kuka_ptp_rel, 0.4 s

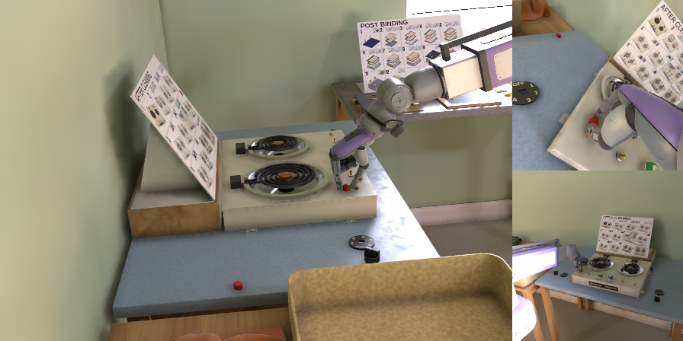R joints -10 76 62 -2 -39 4, 675 124 76, 0 0 -100, 99 13 0, 0, tips 16 36 120, 15 66 123, 7 33 70, -8 29 65, -17 31 56. Torso joints 692. Base. Camera 731 1395 662, 11 -91 -39, -99 -9 -8

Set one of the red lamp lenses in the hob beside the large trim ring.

PTP_REL {A1 -0.02, A2 -0.50, A3 -2.1, A4 -0.40, A5 1.17, A6 0.23}
GRIP(3.2)
SET_thumb({thumb_x -0.1, thumb_y -1.1, thumb_z -0.1})
